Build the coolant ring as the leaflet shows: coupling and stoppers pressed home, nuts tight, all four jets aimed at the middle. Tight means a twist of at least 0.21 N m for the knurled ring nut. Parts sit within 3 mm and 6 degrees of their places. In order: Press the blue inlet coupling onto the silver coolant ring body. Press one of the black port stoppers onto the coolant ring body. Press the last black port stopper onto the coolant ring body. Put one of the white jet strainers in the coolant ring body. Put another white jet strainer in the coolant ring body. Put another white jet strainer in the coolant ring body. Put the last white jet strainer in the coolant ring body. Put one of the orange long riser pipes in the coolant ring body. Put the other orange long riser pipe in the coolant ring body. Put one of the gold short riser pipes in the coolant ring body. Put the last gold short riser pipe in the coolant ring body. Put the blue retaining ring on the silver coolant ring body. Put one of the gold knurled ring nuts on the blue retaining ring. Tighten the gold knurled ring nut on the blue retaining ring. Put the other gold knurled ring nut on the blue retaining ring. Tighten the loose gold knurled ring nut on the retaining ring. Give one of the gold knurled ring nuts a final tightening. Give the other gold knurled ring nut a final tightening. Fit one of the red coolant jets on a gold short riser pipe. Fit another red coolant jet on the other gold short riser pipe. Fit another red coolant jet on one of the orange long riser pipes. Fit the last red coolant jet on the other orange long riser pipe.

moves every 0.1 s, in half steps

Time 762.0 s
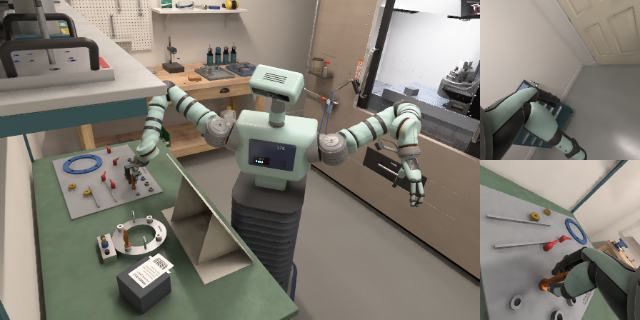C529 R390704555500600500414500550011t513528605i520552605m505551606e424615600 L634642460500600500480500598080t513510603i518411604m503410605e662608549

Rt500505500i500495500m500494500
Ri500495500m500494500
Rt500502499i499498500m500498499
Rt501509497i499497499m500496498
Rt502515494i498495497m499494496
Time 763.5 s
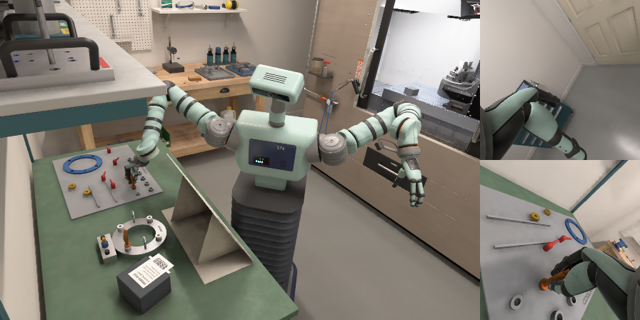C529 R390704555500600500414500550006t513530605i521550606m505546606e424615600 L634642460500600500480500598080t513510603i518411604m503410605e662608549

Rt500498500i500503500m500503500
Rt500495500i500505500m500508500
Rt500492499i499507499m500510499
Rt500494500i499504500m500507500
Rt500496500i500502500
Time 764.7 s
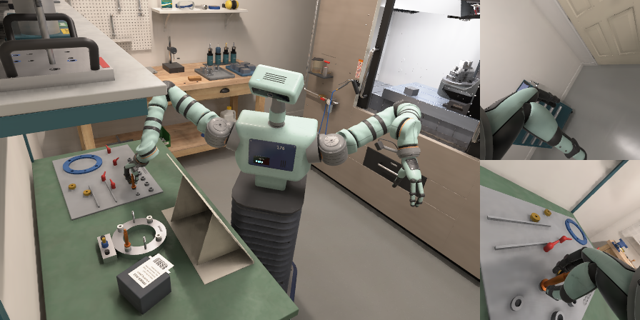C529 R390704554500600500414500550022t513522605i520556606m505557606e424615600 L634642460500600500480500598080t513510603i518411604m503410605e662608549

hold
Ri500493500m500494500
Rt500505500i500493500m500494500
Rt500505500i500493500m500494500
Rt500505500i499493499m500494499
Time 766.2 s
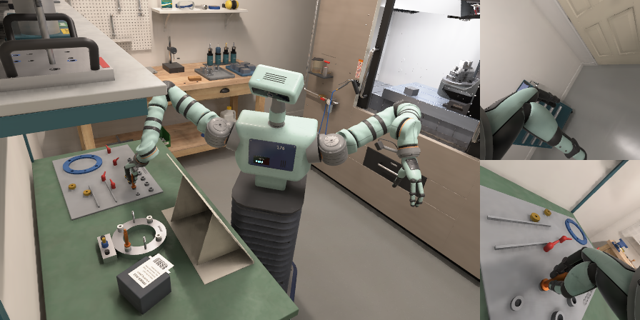C529 R390704554500600500414500550004t513531604i521545605m506548605e424615600 L634642460500600500480500598080t513510603i518411604m503410605e662608549

Rt500500499i500501500m499500500
Rt500499500m500501500
Rt500499500i500502500m500502500
Rt500498500i500502500m500502500
Rt500497500i500503500m500503500
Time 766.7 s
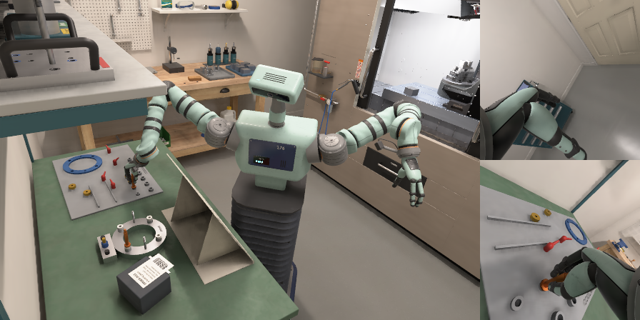C529 R390704554500600500414500550008t513528604i521547605m506551605e424615600 L634642460500600500480500598080t513510603i518411604m503410605e662608549

Rt500493500i500509500m500507500
Rt500494500m500505500
Rt500496500
Rm500501500
hold
R502498504
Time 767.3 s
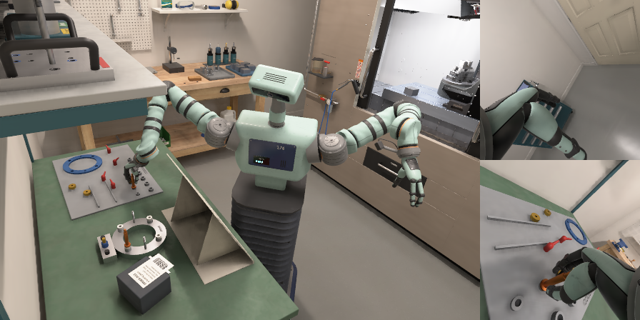C529 R390704554500600500414500550022t512522604i521556605m505556605e424615600 L634642460500600500480500598080t513510603i518411604m503410605e662608549

Ri499500500
hold
hold
Rt500504500i500495500m500495500
hold
Rt500504500i500495500m500494500
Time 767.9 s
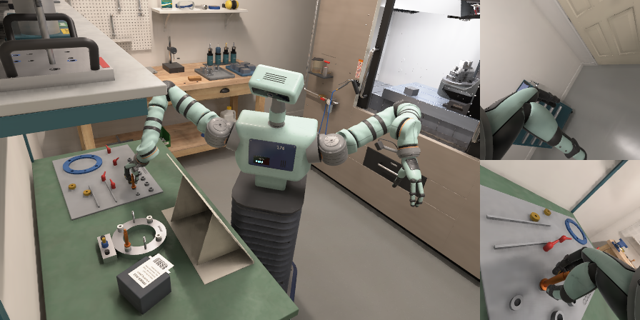C529 R390704555500600500414500550017t513524604i520553605m505553606e424615600 L634642460500600500480500598080t513510603i518411604m503410605e662608549

Rt500504500i500495500m500494500
Ri500495500m500494500
Rt500503500i500495500m500494500
Rt500504501i500495500m500494500
Rt500501500i500499500m500499499
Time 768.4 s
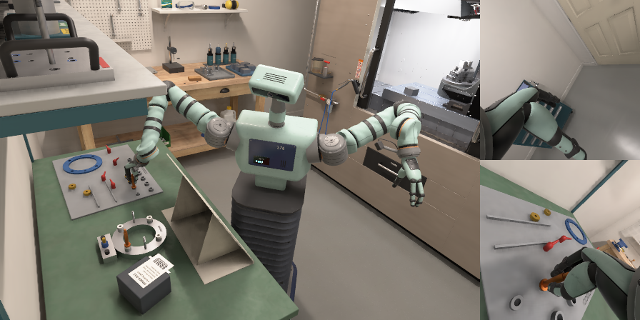C529 R390704555500600500414500550007t513527605i520547606m506546606e424615600 L634642460500600500480500598080t513510603i518411604m503410605e662608549

Rt501507498i499497499m500497498
Rt501513495i498495497m499495496
Rt502516493i498492496m499493496
Rt502515494
Rt502515495i498490497m500492497
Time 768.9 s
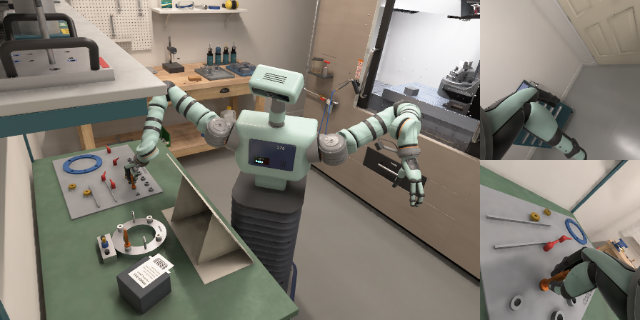C529 R390704555500600500414500550003t513530604i520548605m505545605e424615600 L634642460500600500480500598080t513510603i518411604m503410605e662608549

Rt501514495m500493497
Ri498489496
hold
hold
R503494501
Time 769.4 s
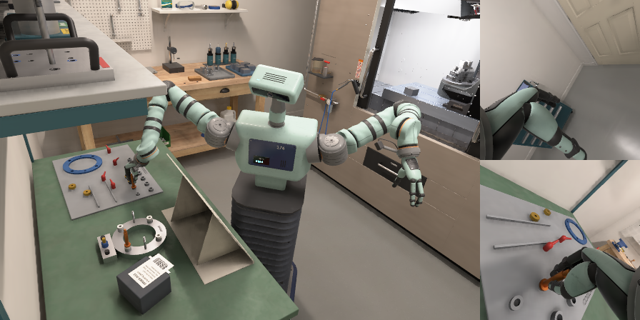C529 R390704555500600500414500550003t513530604i521547606m506544605e424615600 L634642460500600500480500598080t513510603i518411604m503410605e662608549

R503486501
R501470502
R503452501
R502432499500496500500
R502422492500490500500e530488531
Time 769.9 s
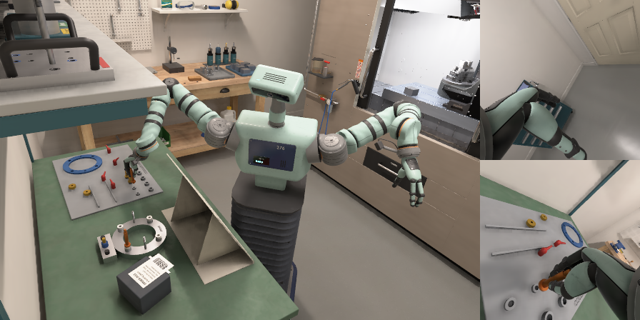C529 R390694554500600500413500549003t513530604i521547606m506543605e429612604 L634642460500600500480500598080t513510603i518411604m503410605e662608549

R506426465499486498500
R508438434499482498500t502515495m499496498
R510460413500480500500
R511482401500482500500
R512494396500482500500e447522431
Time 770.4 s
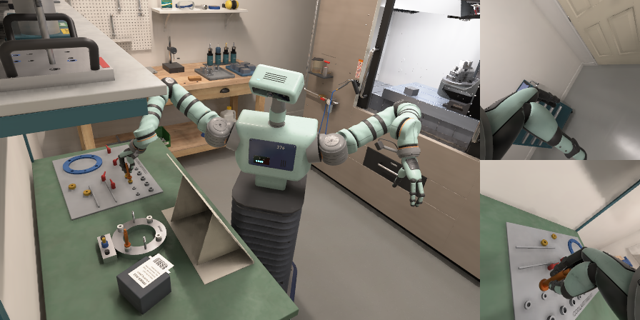C529 R392681536500600500406500535002t513531604i521547606m505543604e424612597 L634642460500600500480500598080t513510603i518411604m503410605e662608549

R513498398498482501500e450528427
R514498399498482501500e455528424
R514496399498480501500
R515496401498480501500
R513496402500482500500i497488495m500497499
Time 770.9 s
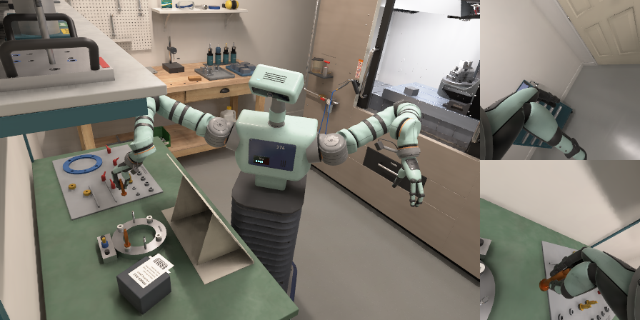C529 R396681507500600500402500517002t512531604i521547606m505543604e412620576 L634642460500600500480500598080t513510603i518411604m503410605e662608549

R513498405500482500500
R512500412498482501500
R510510425496484502500
R509520441498488501500
R505532463498492501500
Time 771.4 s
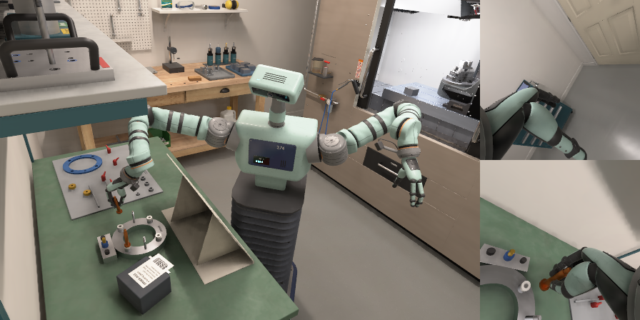C529 R398684484501600501400501503000t511532604i522547606m505542604e409628557 L634642460500600500480500598080t513510603i518411604m503410605e662608549

R502540483t504513495i495488495
R500536496498498501500
R501528502t504510496m500499500
R502514504t504508497i496489495m500501500
Ri497489496
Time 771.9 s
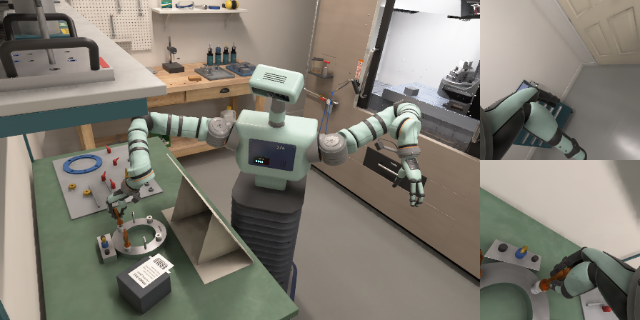C529 R399693482500600500400500501000t512532604i521548606m505541604e409632553 L634642460500600500480500598080t513510603i518411604m503410605e662608549

Rm501502501
Ri497488495
hold
hold
hold
